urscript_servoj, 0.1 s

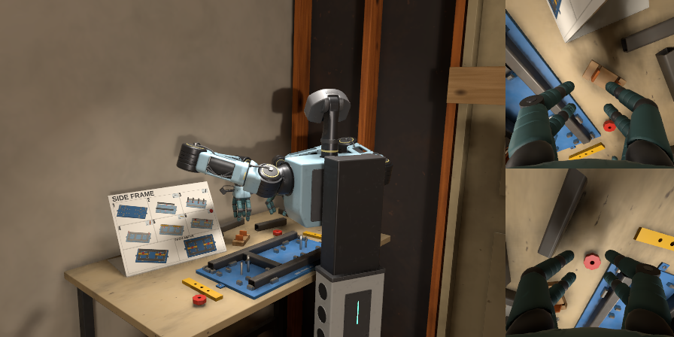R joints 101 13 -106 90 -78 77 28, 447 6 954, -1 -1 -100, -70 -72 1, 42, tips 18 -29 131, 19 29 131, -19 29 131, -19 -29 131. L joints 126 62 -127 131 -80 76 56, 365 219 978, 0 -1 -100, 99 -11 0, 42, tips 18 29 131, 19 -29 131, -19 -29 131, -19 30 131. Torso joints 704. Base. Camera -1319 858 1531, 91 -37 -19, -38 -93 1
servoj([1.7695, 0.2305, -1.8489, 1.5749, -1.3697, 1.3474, 0.4918]) # right
rq_move(159) # right
set_thumb([0.018, -0.029, 0.131]) # right
set_index([0.019, 0.029, 0.131]) # right
set_middle([-0.019, 0.029, 0.131]) # right
set_ring([-0.019, -0.029, 0.131]) # right
servoj([2.1959, 1.0864, -2.2136, 2.2779, -1.3995, 1.3343, 0.9725]) # left
rq_move(159) # left
set_thumb([0.018, 0.029, 0.131]) # left
set_index([0.019, -0.029, 0.131]) # left
set_middle([-0.019, -0.029, 0.131]) # left
set_ring([-0.019, 0.030, 0.131]) # left
set_torso([0.704])
set_base([0.000, 0.000, 0.0000])

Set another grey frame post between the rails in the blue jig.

servoj([1.7472, 0.2167, -1.8656, 1.4023, -1.3539, 1.3496, 0.5959]) # right
set_middle([-0.019, 0.030, 0.131]) # right
servoj([2.0785, 0.9519, -2.1485, 2.0507, -1.3832, 1.3057, 1.0755]) # left
rq_move(158) # left
set_torso([0.703])
set_base([0.000, 0.000, -0.0002])
